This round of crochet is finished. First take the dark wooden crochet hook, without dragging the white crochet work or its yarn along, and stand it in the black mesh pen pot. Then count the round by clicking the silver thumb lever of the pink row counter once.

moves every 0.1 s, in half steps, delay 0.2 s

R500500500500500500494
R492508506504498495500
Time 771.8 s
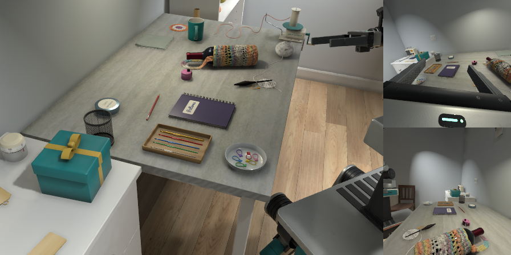C536 R614619542401507487490535593128e671541505

R478520514506496487489
R457540525512490477500
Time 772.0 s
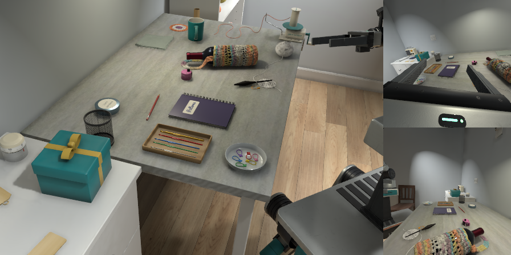C536 R613620542401508486490534593113e671541505

R440558539518486466487
R426572548523484457500
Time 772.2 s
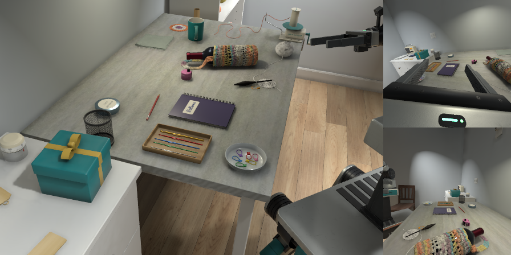C536 R611622544402513485490533594111e669541505

R420580555527482452488
R416582558530482451500
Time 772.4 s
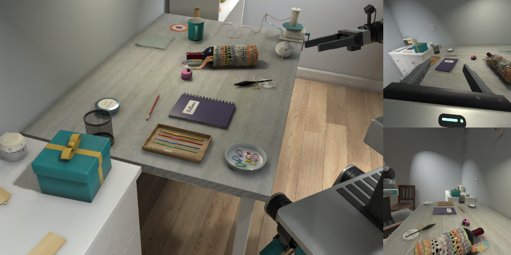C536 R605628547405525481489528595098e663541507

R418584558530482451488
R418582560528482450500
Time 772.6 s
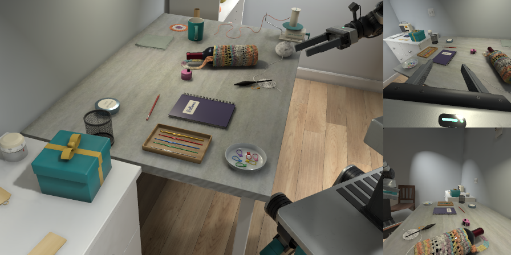C536 R596637553413543478486520597077e656542508

R420582561528482450487
R419580563528482448500
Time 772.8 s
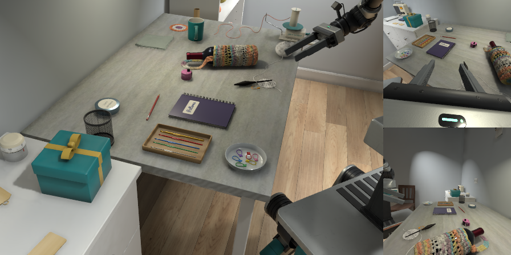C536 R589644558421557477483515597064e648543509

R419580563530482449490
R423576562530482451500
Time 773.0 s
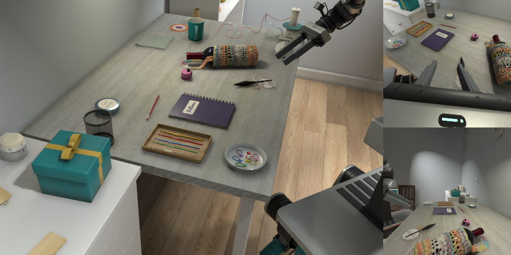C536 R584649562429566478480511597061e639546510

R429572558526482454496
R443558548523486464500
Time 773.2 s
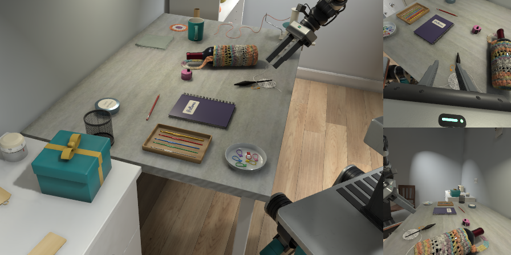C536 R578655567440578480476506597051e630549510

R458544536518490472500
R475526523512494483500
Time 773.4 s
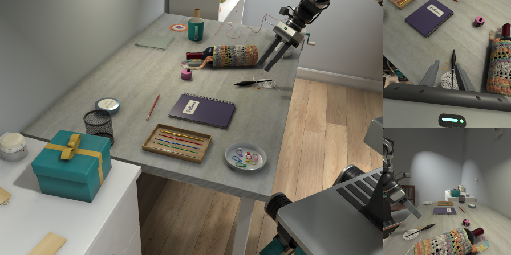C536 R572661572451586483471503596047e622554510

R487514512
hold
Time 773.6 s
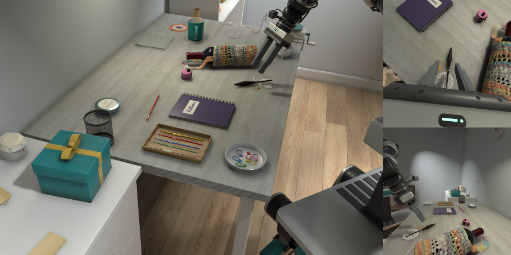C536 R569664575458590486469500595047e617557510

hold
hold
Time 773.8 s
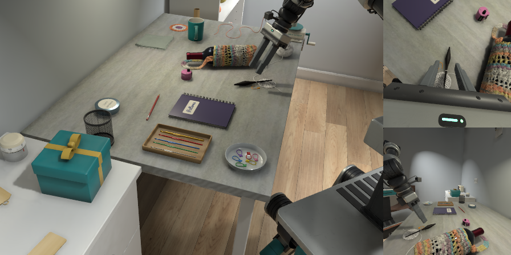C536 R569665575458590486469500595047e616558510

R498502499500500500494
R489520496
R477540494500500500492
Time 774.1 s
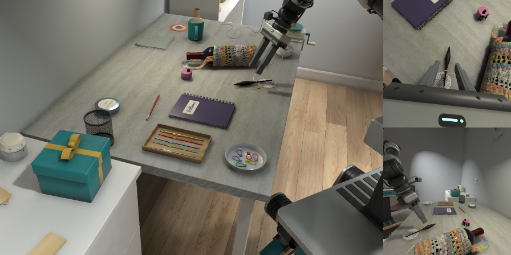C536 R569665575458590486469500595047e616558510

R469556491
R467560491
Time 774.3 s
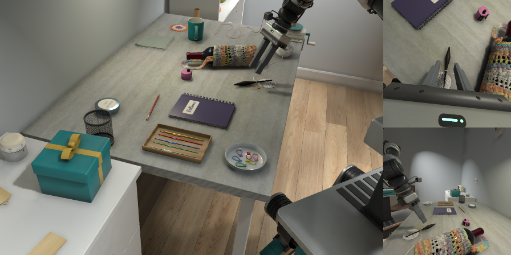C536 R568666575458590486469500595036e616559510

R469556491
R475550493
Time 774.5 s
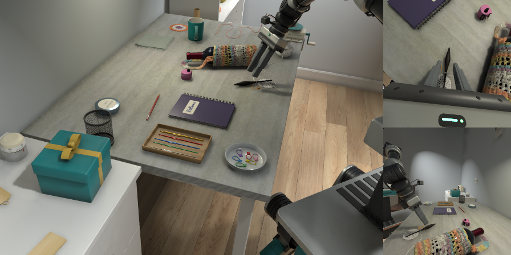C536 R565671574458590486469500595036e614563511

R482536496
R490524499
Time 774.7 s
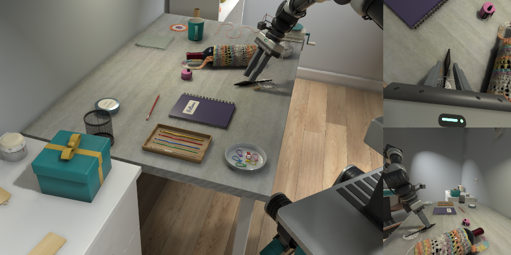C536 R562676573458590486469500595036e613566511

R494512498
hold
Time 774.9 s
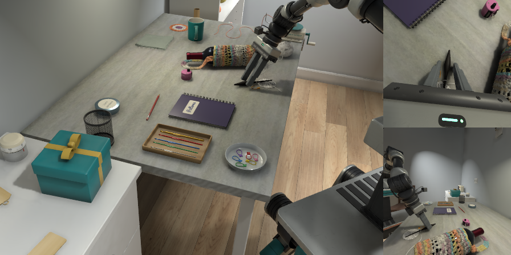C536 R561679573458590486469500595036e612568512

hold
R498502499500502500492
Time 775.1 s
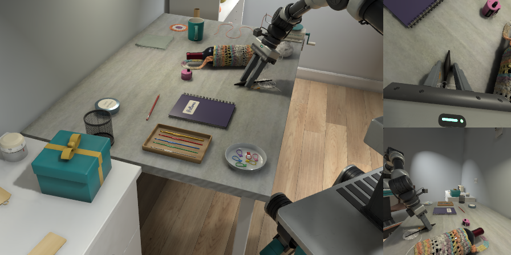C536 R561680573458590486469500595036e612568512

hold
R500502500500500500492
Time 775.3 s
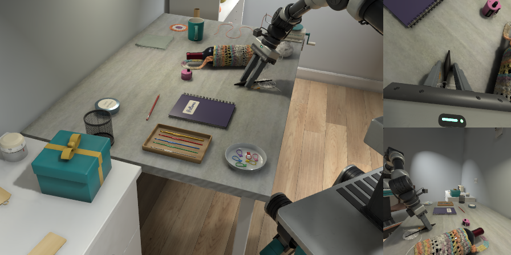C536 R561680573458590486469500595035e612568512

hold
R500502500500500500492
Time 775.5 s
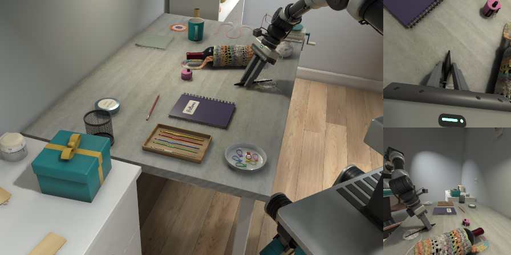C536 R561680573458590487469500595022e612568512

hold
hold
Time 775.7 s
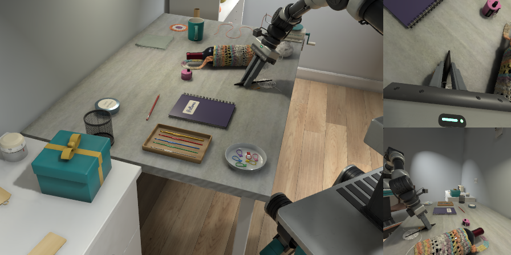C536 R561680573458590486469500595019e612568512

hold
R500502500500500500492
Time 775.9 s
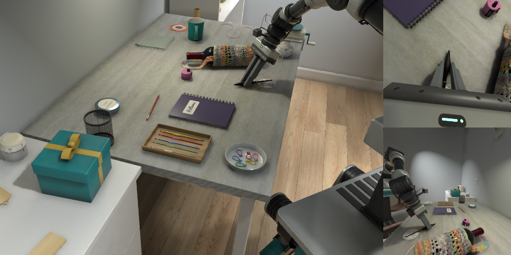C536 R561680573458590486469500595018e612568512

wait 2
R500500500
R496498499
R479498495
R458498487
R441500482
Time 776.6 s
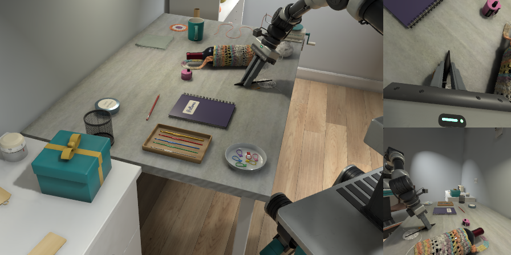C536 R560680573458590486469500595018e611568511

R434500477
R433498479
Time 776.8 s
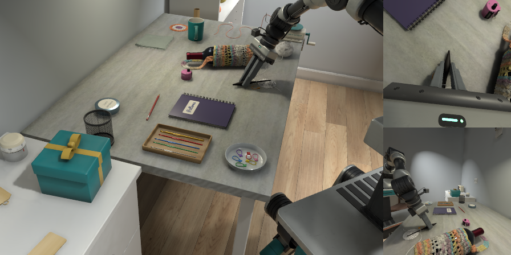C536 R556679571458590486469500595018e609568510

R433498479
R433500479
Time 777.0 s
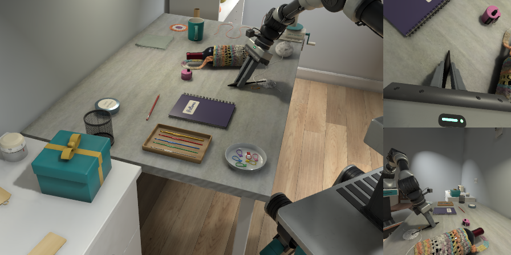C536 R551680569458590486469500595018e606569509

R435496480
R439474481
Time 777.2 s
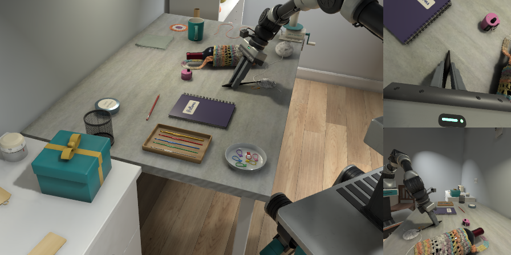C536 R544679567459590486469500595018e604570508

R446450479499500502500
R439428468498500506500
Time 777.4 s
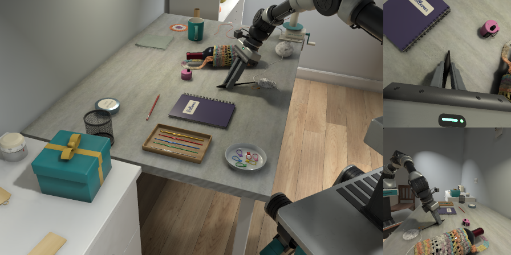C536 R540679566459590486469500595018e601571506

R428422452496502511500
R411424433493502519500
